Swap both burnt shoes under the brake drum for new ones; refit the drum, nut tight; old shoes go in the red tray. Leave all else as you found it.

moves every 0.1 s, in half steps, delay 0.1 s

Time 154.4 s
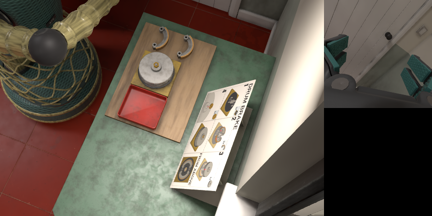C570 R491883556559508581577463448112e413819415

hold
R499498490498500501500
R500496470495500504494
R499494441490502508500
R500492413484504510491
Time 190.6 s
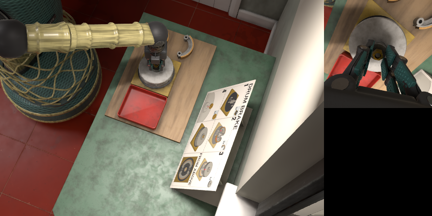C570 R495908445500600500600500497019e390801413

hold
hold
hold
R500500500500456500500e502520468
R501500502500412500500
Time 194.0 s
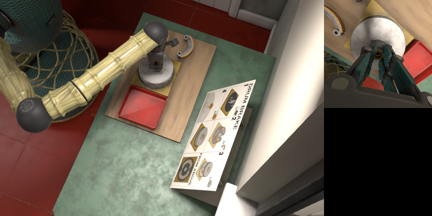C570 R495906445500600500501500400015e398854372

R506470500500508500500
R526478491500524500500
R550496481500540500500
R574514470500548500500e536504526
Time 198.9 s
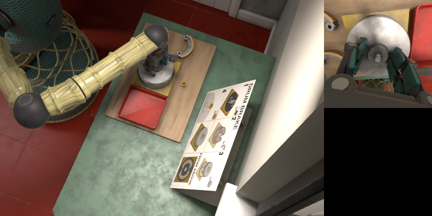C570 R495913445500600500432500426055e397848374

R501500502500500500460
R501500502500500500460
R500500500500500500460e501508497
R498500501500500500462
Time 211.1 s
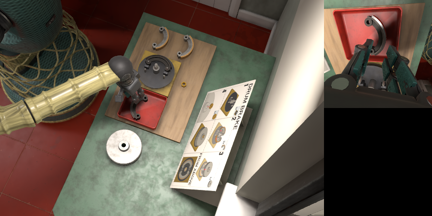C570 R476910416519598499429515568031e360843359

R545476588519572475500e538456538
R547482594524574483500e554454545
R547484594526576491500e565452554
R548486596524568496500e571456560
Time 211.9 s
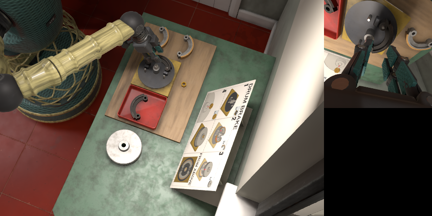C570 R495903453533594497520496598031e382824380

R517520526509524520500
R514538510508514535500
R513548502505506545500e575542523
R512540498503500535500
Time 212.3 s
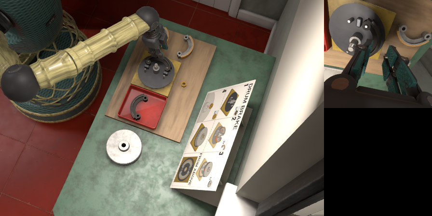C570 R498908458514599499535496594031e394825388

R508528499503498520500
R503510501501500508500
hold
R500500500
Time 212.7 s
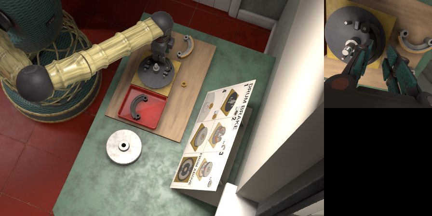C570 R500913458500600500535500593031e403831390

hold
hold
hold
R502512499
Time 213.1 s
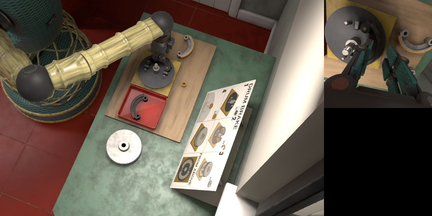C570 R500913458500600500535500594031e403831390

R501526497
R499528498
R500520500
R500510500
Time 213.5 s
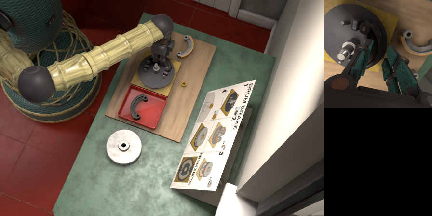C570 R500918457500600500535500594031e404832390

hold
hold
R498498501500500500469
hold
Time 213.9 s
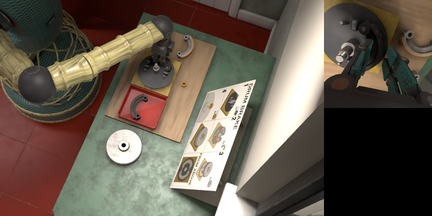C570 R500919457500600500535500594031e404832390

hold
R501500502
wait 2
R501484502e497500499
R501468502e494494500
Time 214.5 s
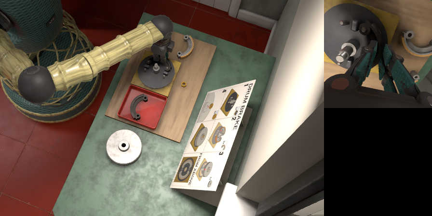C570 R500918457500600500535500594015e404832390

R500456500500498500500e492488503
R500450500500496500500e491484503
R500438500500484500500e488484502
R499430496500468500500e487488498
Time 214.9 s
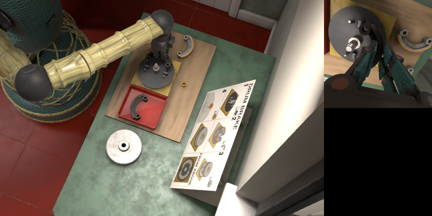C570 R500908457500600500532500595015e402830390

R494438477500450500500e483504481
R489460455498436501500e475518464
R480488431500432500500e470534449
R477508415500432500500e462544439
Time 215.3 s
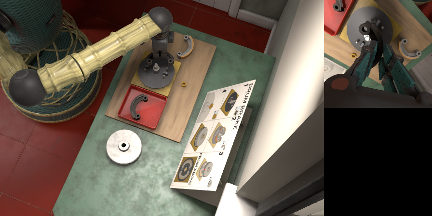C570 R498897451500600500492500600015e398830386

R476520411500430500500e460548438
R477526413498430501500e460548444
R477526413498430501500e458548447
R475528409498430501500e457548449
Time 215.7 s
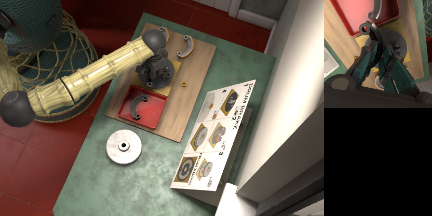C570 R493902431500600501443500582015e389841373

R475530409498440501500e454544452
R477530415498452501500e457540460
R480528431500460500500
R486528448500466500500
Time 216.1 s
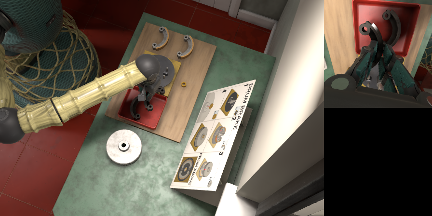C570 R488908412500600500415500552015e379851363

R491524467497474499500
R497518484497482499500
R499510496500490500500
hold
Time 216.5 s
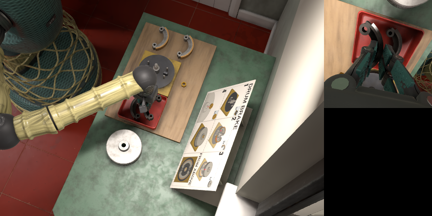C570 R486913406500600500407500536015e375855359

hold
hold
R500512500
R500528500e502516495
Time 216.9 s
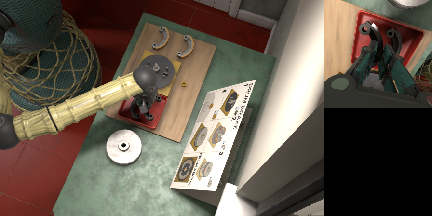C570 R486914406500600500406500535015e375855359

R500540500e504522492
R500542500e504520494
R501536502e502516495
R501526502e501512497
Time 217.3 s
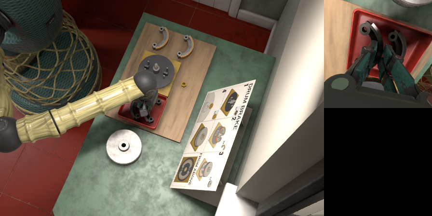C570 R486922406500600500406500535015e375859358

R500520500e501510497
R498516501500500500516
R501508502
R501502502
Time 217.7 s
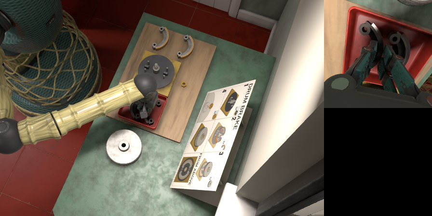C570 R486927406500600500406500535020e376861357

hold
hold
hold
R500482500
R501460502499500498500
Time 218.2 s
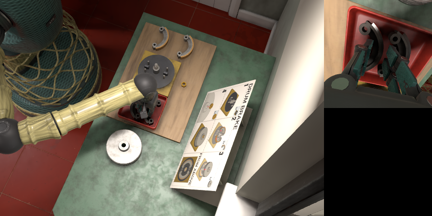C570 R486927406500600500406500535031e376861357

R501432502500500494500e486476503
R503414508500502487500e477472501
R507414532502502480500e480470503
R514426561502500474500e487470506
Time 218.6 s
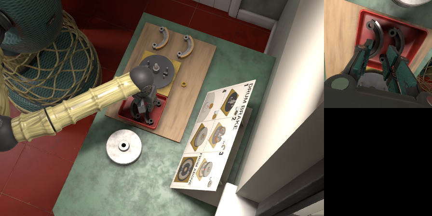C570 R487911407507600500407506536031e373856358

R519454586502500474500e504476511
R522476602500500477500e520482516
R524490606501500478500e532484521
R524496608502500480500e540484524
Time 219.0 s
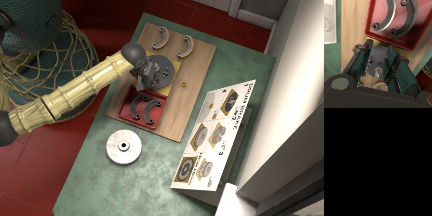C570 R491902426525597501410523536031e374851360

R524498608503500484500e549482532
R524498606503500490500e555480538
R524498608e562478546
R522498609e567476553
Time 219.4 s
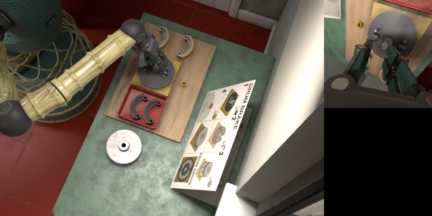C570 R496902449534594502412531537031e384846367

R522498607e568478557
R521500605e567480560
R520516601e565486560
R518534591500500500500e563498555
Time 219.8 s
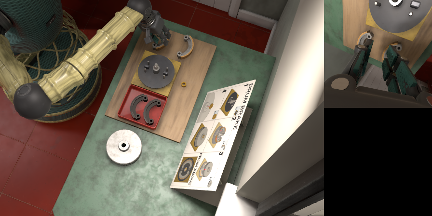C570 R501902472534594502412531537031e399841380

R514556554499500511500e555518538
R512572517499500522500e549534526
R511568501500500536500e554542528
R511554501499500547500e560540541
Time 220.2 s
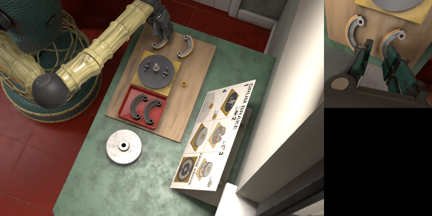C570 R504915482523597501409521537031e412844389

R510536503498500537500e548530534
R505522502498500520500
R499508498
hold
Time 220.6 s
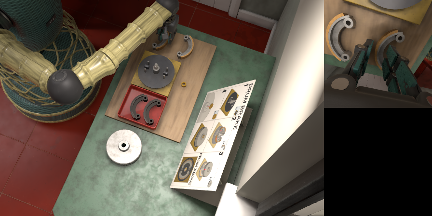C570 R506922482501600500407501537031e422851396

R500500500500500500500
hold
hold
hold
R499512503
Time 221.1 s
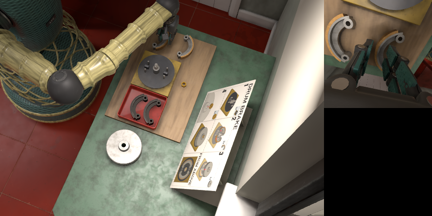C570 R506922482500600500407500537031e422851396

R498526505500498500500
R499528503
R500522500
hold
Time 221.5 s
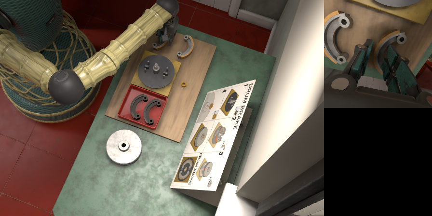C570 R505926482500600500407500536031e423852396

hold
R501500502500500500469
hold
R500500500
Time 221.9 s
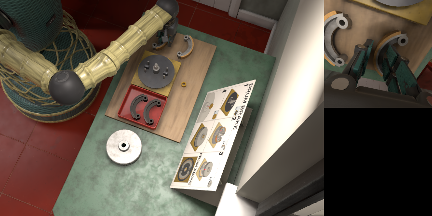C570 R505927482500600500407500536031e423853396

hold
hold
hold
R500480500500502500500e498496501
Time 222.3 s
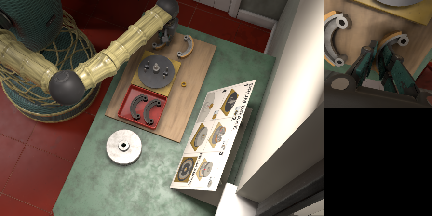C570 R505928482500600500407500536015e423853396

R500456500500508500500e492484503
R499428498500522500500e486462507
R496412493500538500500e477448508
R490414470498556501500e465444495
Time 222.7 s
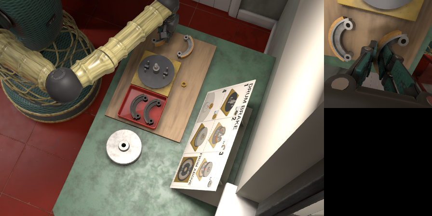C570 R505916482500600500412500547015e421849396

R482430443501566502500e450448479
R477450419501570502500e438460462
R471466404500570500500e431470454
R471476398500570500500e429474453
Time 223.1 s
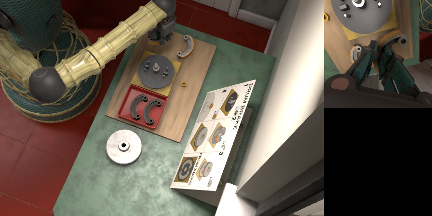C570 R501903468500600500445500583015e411838392

R471480396501570502500e428476455
R469484397501566502500e431480458
R469490398498562501500e431484460
R473504408498562501500e442490467
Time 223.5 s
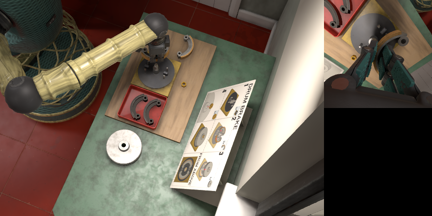C570 R494899445500600501493499600015e395833382

R478522423501562502500e453496474
R489540455501546502500e477504482
R495548485498528501500e497510492
R500540500498512501500
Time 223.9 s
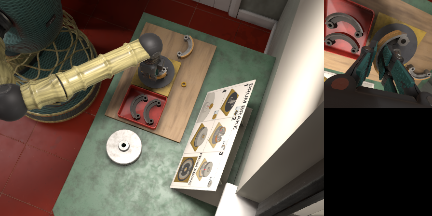C570 R490905432500600501532499595015e385832375

R501524502500504500500
R500510500
hold
hold
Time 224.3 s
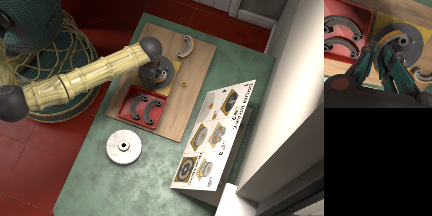C570 R490910432500600500535500594015e385834375

hold
R501500502
R501502502500498500500
R501504502
R501508502
R501510502
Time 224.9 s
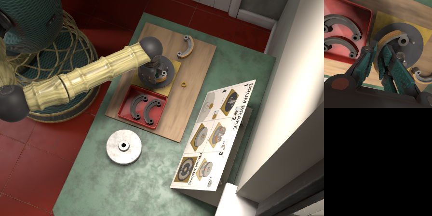C570 R490911432500600500534500594015e386834375

R499510503
R498508501
R500508500
R501510502
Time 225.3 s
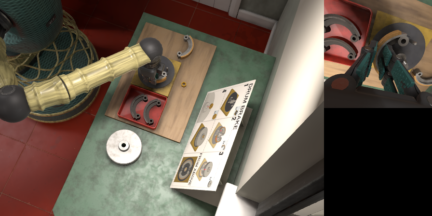C570 R490913432500600500534500594015e386835375

R501510502
R500510500
R498510501
R498508501
